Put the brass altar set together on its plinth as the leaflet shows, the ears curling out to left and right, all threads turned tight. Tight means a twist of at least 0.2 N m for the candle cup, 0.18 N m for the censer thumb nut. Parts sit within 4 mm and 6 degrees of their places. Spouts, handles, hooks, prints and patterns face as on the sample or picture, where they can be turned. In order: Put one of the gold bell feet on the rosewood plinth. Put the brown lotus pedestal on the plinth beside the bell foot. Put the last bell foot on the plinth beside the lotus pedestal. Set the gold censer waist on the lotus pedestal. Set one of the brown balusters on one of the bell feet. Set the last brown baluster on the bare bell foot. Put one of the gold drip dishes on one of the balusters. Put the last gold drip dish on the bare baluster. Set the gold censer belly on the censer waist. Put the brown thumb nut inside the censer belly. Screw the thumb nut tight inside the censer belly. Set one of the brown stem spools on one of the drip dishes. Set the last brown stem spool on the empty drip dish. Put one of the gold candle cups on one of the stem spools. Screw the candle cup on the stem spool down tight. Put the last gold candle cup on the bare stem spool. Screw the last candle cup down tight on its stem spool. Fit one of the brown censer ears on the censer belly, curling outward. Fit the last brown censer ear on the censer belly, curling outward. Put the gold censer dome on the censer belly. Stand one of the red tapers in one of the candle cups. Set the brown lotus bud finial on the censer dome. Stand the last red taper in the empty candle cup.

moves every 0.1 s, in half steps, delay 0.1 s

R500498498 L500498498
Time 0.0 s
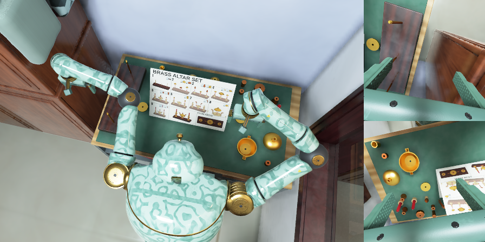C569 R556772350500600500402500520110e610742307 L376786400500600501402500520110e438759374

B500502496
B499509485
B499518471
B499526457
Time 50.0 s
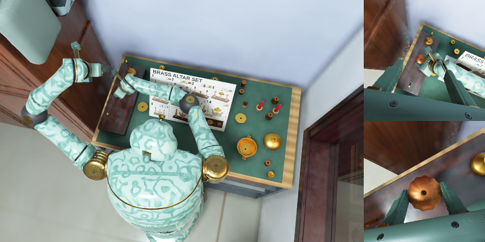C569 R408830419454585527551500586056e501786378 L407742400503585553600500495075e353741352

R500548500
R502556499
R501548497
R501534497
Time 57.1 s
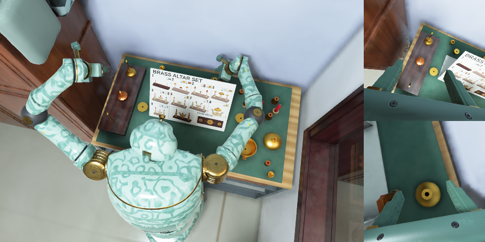C569 R537843445449585515528500596077e574793365 L407742400503585553600500495075e353741352

R499522498
R500532500
R500536500
R500534500
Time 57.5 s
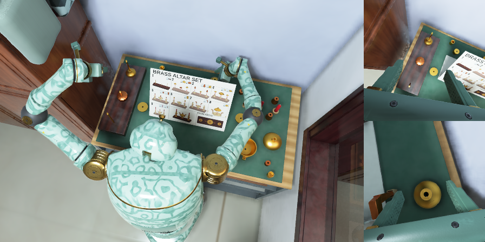C569 R537848445449585515528500596077e573795365 L407742400503585553600500495075e353741352

R501528497
R501522497
R502516499
R500508500
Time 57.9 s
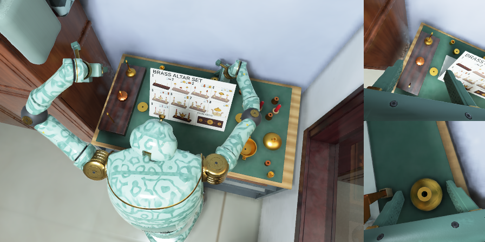C569 R537854445449585515528500596077e572798365 L407742400503585553600500495075e353741352

hold
hold
R499498498500500500460
R499498498500500500460
R500498500500500500460
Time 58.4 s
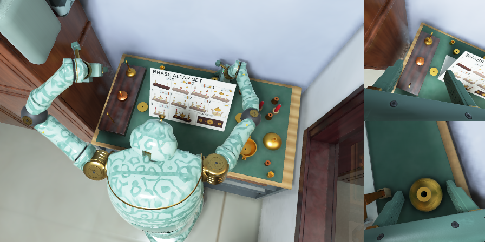C569 R537855445449585515528500596057e572798365 L407742400503585553600500495075e353741352

R500498500500500500490
R499498498500500500490
R499498498500500500490
hold
hold
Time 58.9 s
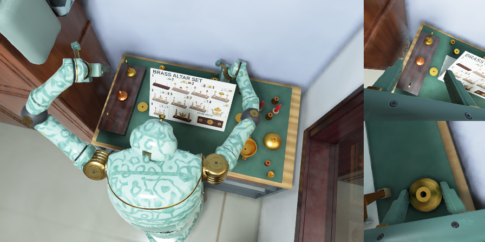C569 R537855445449585515528500596057e572798365 L407742400503585553600500495075e353741352

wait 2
R500484500
R502466499
R505444496501500502500
R511426494502498506500
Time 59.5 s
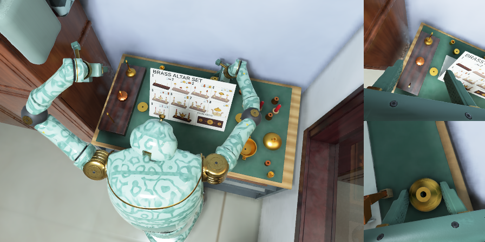C569 R537852445449585515528500596057e572797365 L407742400503585553600500495075e353741352

R512408491503496508500
R509394490501496508500
R497390491501496508500
R484392491502496506500
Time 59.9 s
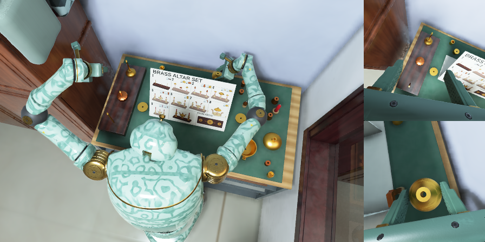C569 R539833444445582515526500596057e576789363 L407742400503585553600500495075e353741352

R468396493501496504500
R457400492501496502500
R443408491500494500500
R435414490499494498500
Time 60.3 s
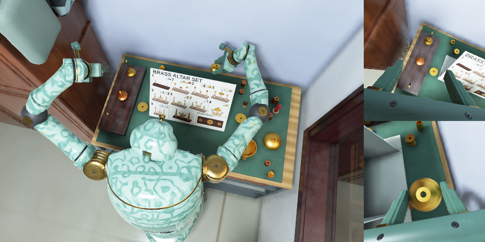C569 R533811442442580514523500597057e576779364 L407742400503585553600500495075e353741352

R429418488499496498500
R424424485499496498500
R418430481499494498500
R415438478499494498500
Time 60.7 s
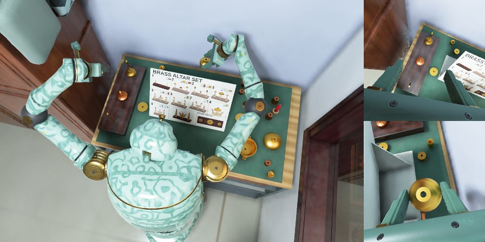C569 R516791439443582511519500598057e568768368 L407742400503585553600500495075e353741352

R411446473501496497500
R409452467501496497500
R405462462499494498500
R404472461499494498500
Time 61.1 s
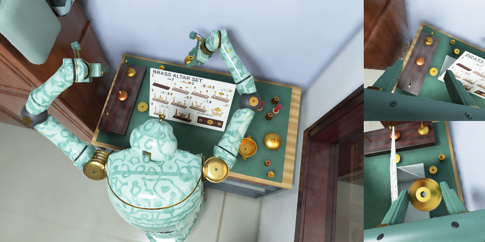C569 R499781434445583509516500599057e563764371 L407742400503585553600500495075e353741352

R405482456499494498500
R405488452e460502519
R405498450500496500500e458506520
R405506450500494500500
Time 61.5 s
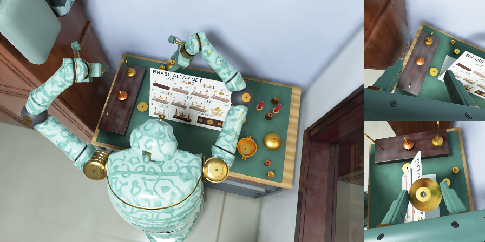C569 R478777425446584507512500599057e554762374 L407742400503585553600500495075e353741352

R407512449500494500500
R409518450500496500500
R411522450500496500500
R410526448500496500500
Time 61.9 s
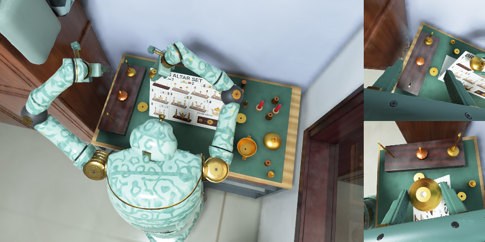C569 R455781413446584504509500600057e542763378 L407742400503585553600500495075e353741352

R411532450500496500500
R411536450500496500500
R414536451
R416538450500498500500
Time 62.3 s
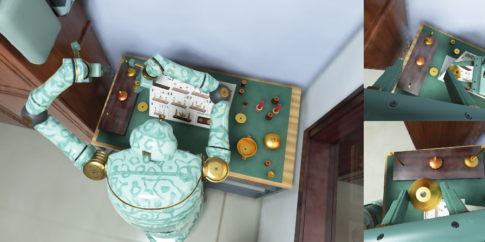C569 R438788403447585503506501600057e532766380 L407742400503585553600500495075e353741352

R416542450500496500500
R414542453
R415542455501498502500
R417542454501498502500
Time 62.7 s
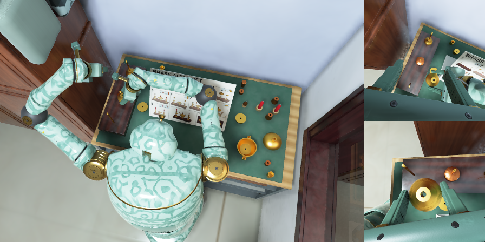C569 R419797393447585501504501600057e517769381 L407742400503585553600500495075e353741352

R425540457
R433536463500498500500
R450526474
R468516482
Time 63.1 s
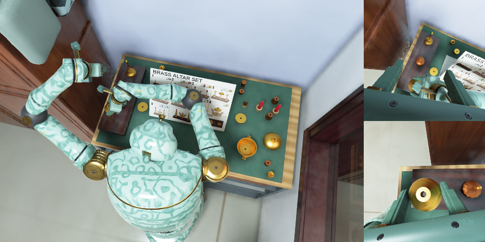C569 R401807382447585500502501600057e500774377 L407742400503585553600500495075e353741352

R486506492
R497500499
R500498500
hold
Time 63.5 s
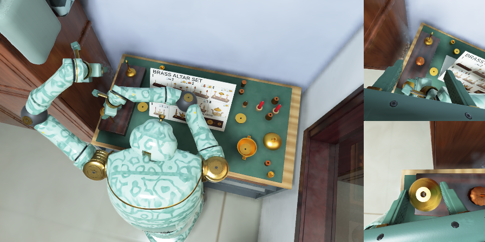C569 R397809381447585500502501600057e498774377 L407742400503585553600500495075e353741352

R502500499
R502506499503498501500
R502514499
R502516499
R501516497e501518502
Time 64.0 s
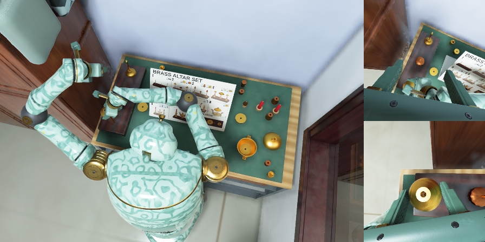C569 R398811381447585501501500600057e499776377 L407742400503585553600500495075e353741352

R499524498
R499534498
R500548500
R502560499
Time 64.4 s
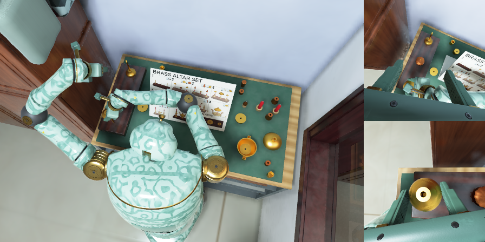C569 R397818381447585501501500600057e499780377 L407742400503585553600500495075e353741352

R502564499
R502566499
R500566500
R501564497
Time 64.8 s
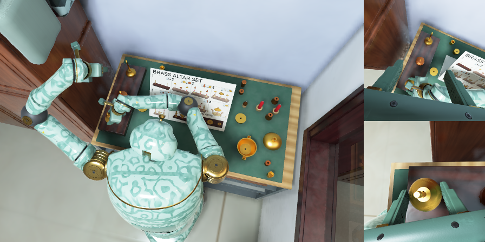C569 R398832381447585501501500600057e499788377 L407742400503585553600500495075e353741352

R501552497
R502540499
R500526500
R500516500
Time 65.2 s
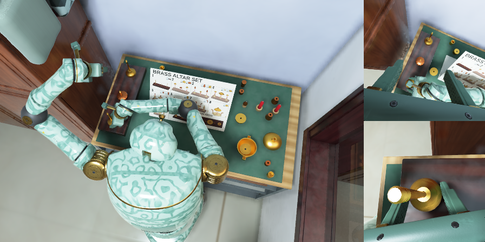C569 R398843381447585501501500600057e500795376 L407742400503585553600500495075e353741352

hold
hold
hold
R501498497500500500519
hold
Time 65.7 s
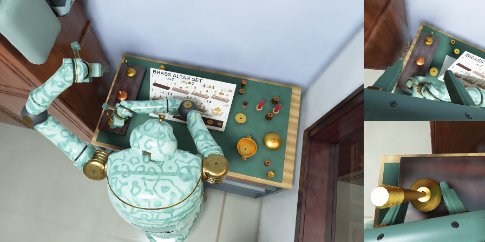C569 R397845381447585501501500600069e499797376 L407742400503585553600500495075e353741352

hold
hold
R500500500
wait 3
R499482498 L516498503498504501500
R504462499500502500500 L535496508498506501500
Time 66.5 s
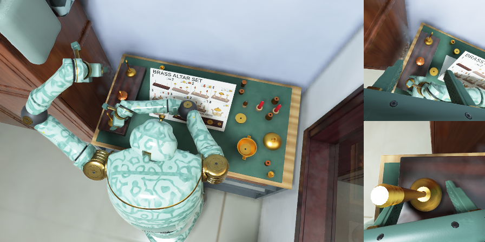C569 R398845381447585501501500600076e499796376 L407742400503585553600500494075e353741352

R529446502499506498500 L557496517496512500500
R554440508499512496500 L574500526494516500500
R578442510498518494500 L586506537494520502500
R595450510500522494500 L589514546496524501500
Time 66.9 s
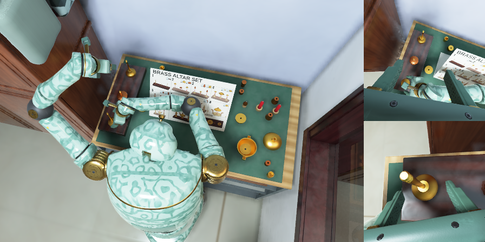C569 R405833382448585504508500600076e509788380 L420742405507587549599500485075e364738361

R602458511499524492500e584470514 L582526555496528500500
R605462513497526492500 L570538564497530499500
R607466512497526492500 L557550568500532500500
R608466509497526491500 L547558570500532500500
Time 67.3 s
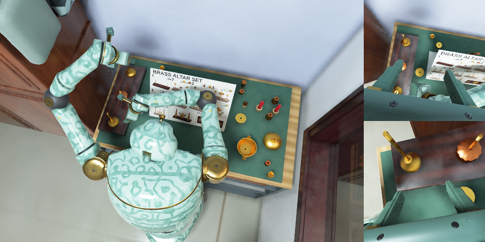C569 R425825385453588511524500597076e523783382 L435747416515588544594500467075e373741369

R610466509497526491500 L538564569500532500500
R609466507497526491500 L532568569502532499500
R609468507497526492500 L527572569504532499500
R609468507495526493500 L522574566504532499500
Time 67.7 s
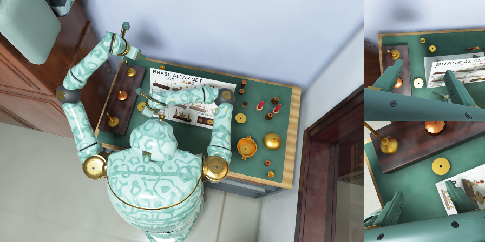C569 R451817387462590519544500590076e547774379 L445763433526589538582500443075e380754379

R610470504495526493500 L521576563502532499500e523562528
R610470502495526493500 L520580561501534497500e527560526
R611472502495528493500 L521584556503534497500
R611470500495528493500 L521584552504532499500
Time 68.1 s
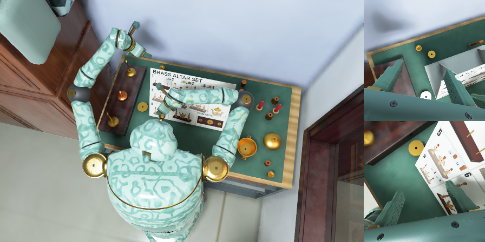C569 R474810388469592523561501579076e565770370 L450780447536588531565500424075e386766384

R610472498495526493500 L523586545504532499500
R610474498496526495500 L524588536503532497500
R611476495496528495500 L525592527503534497500
R612478493496528495500 L530594517503534497500
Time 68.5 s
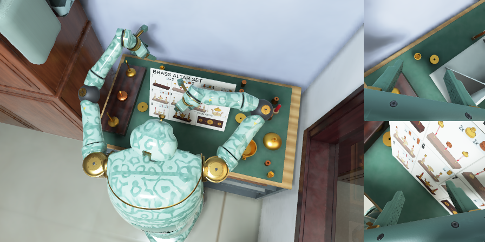C569 R495805388476594526574500567076e578768360 L455797456543587523548500412075e392773387

R612482491497528497500 L534596505503534497500
R612484491497528499500 L538594493503534497500
R613486488497528499500 L542590480500532496500
R612490486499528498500 L545586473500532496500
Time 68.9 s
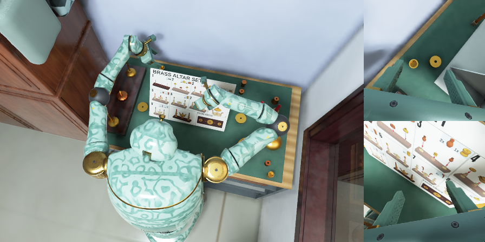C569 R519801387483594528586501551076e592769343 L462818457550586512523501403075e400784388

R612496486499530498500 L546576468501530497500
R614500486502530499500 L541562468502526499500
R613504484502530499500 L532544476500518500500
R612508485504530499500 L522526484499512498500
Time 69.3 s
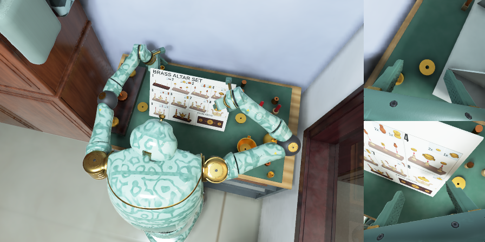C569 R543800384489594531595501531076e601773323 L472835451553585501501501400075e407792388

R612514486504530500500 L509512490
R613518488506530500500
R611522489508530499500
R611526489508530499500 L500498500
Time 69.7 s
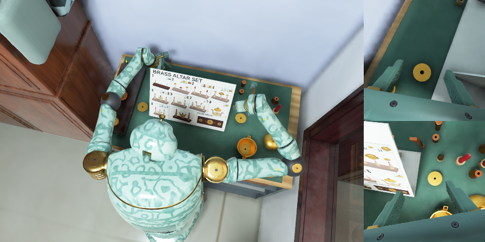C569 R568803382496593537600501509076e604779304 L475839449553585498495501400075e409794387

R612528491508532497500e495522440
R611530493509532497500e493522447
R609534494512530498500e491522452
R606534493514530497500e490518455
